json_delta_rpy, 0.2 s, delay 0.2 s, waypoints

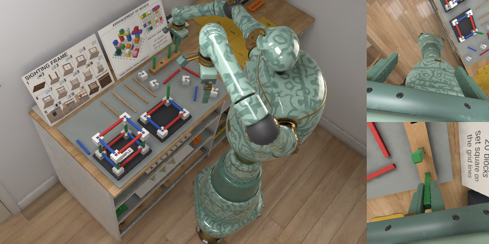R 346 -634 118, 0 -1 -100, 70 -72 0, 11. L 326 123 674, 0 0 -100, 0 -100 0, 110. Base. Camera 508 889 1612, -10 -55 -83, -100 5 9

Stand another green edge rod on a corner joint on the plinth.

{"right": {"position": {"x": -4.0, "y": 58.4, "z": 45.4}, "rotation": {"roll": 0.0, "pitch": 0.0, "yaw": -0.5}, "grip": 0.00}, "left": {"position": {"x": 0.0, "y": 0.2, "z": 0.2}, "rotation": {"roll": 0.0, "pitch": -0.2, "yaw": 0.0}}, "base": {"forward": -0.2, "left": -0.3, "turn_left": 0.0}}
